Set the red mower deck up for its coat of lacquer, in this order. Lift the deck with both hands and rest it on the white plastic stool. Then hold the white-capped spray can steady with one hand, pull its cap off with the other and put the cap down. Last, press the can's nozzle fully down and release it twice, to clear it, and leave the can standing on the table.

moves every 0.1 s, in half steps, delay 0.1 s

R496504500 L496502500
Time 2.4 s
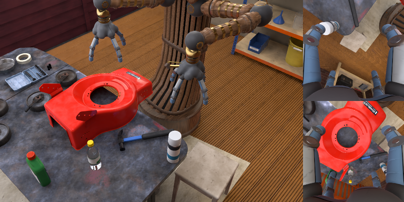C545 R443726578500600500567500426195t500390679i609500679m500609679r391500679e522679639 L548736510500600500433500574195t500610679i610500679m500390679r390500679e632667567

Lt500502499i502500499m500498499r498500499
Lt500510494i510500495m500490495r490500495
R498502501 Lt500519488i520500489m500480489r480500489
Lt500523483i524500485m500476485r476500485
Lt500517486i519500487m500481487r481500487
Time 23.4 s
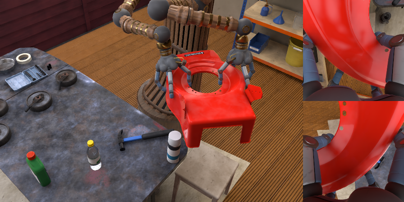C545 R536753529522591466403522495109t500417680i611514673m498546678r397525673e461711637 L620747533503596472400501493105t500586680i604480675m498462675r400483677e515662565

R607548500490510498500 L560558472494514501500
R603554501490510498500 L555562472491516499500e587530449
R596558505490512498500 L548568470491516499500e581534456
R590564507490512498500 L542574471494518501500e578544460
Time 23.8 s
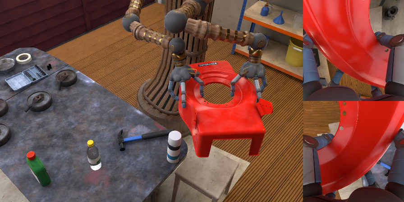C545 R553770528520591464402522502109t500417680i610514673m498546678r397525673e474719635 L636764526501596472400501500105t500586680i604481675m498462675r400483677e533672553

R584570507492514497500 L534578472494518501500e572554465
R577572508491514499500 L528582475494518501500e568556471
R569576509491512499500 L518588477492518501500e560556477
R562576508490512498500 L511588480492516501500e553560482
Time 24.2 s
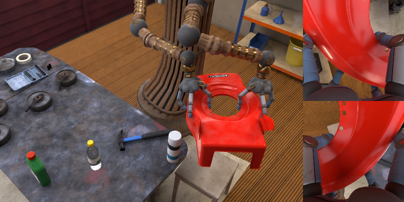C545 R564792530516591462403522511109t500417680i610514673m498545678r397525673e484728636 L647786520498596472400501510105t500586680i604480675m498461675r400483677e548686546

R553572508491510499500 L502582484494516501500e540554487
R544562507491508499500 L493574490494514501500
R537546504 L487560495
R533534501491504499500e544508505 L484546498
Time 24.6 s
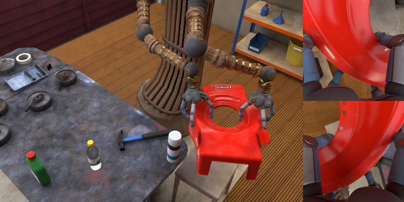C545 R569811531514591461404522516109t500417680i610515673m498546678r397525673e491737639 L651805517497596472401501515105t500586680i604480675m498461675r400483677e555699544

R530516500 L483530501493508503500
R529502501 L482516503
R526488500 L479502502
R525478498
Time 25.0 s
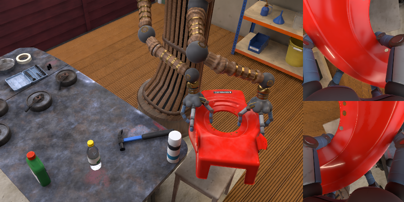C545 R569819531514591461404522517109t500417680i610515673m498545678r397525673e494739640 L651812517497596472401501516105t500586680i604480675m498461675r400483677e556704544

hold
hold
hold
R527476497 L480490504
R525484498e524498494 L479498502e506500499
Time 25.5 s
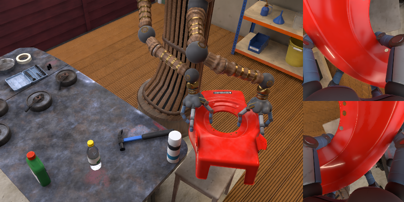C545 R569819531514591461404522517109t500417680i610514673m498546678r397525673e494739640 L651812517497596471401501516105t500586680i604480675m498461675r400483677e556704544

R525494498e522510495 L479508502e506510499
R525504498e522520495 L479518502e504522498
R527512497e524524496 L479524502e504530498
R525518498e525530498 L480532504e504538500
